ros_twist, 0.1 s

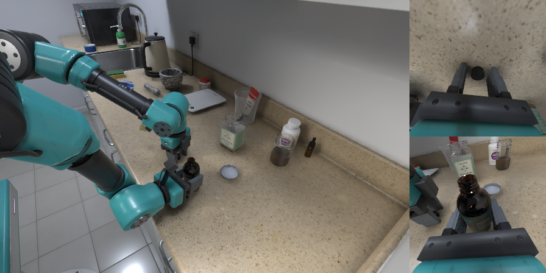R 650 -256 48, 98 13 -14, 13 -99 1, 47. L 677 -120 12, 0 0 -100, 94 34 0, 42. Camera 421 -617 518, 48 64 -61, 81 -59 2

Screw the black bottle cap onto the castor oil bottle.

right_twist: {linear: {x: 0.000, y: 0.000, z: 0.000}, angular: {x: 0.00, y: 0.00, z: 0.00}}
right_gripper: {position: 0.037}
left_twist: {linear: {x: 0.000, y: 0.000, z: 0.000}, angular: {x: 0.00, y: 0.00, z: 0.00}}
left_gripper: {position: 0.042}
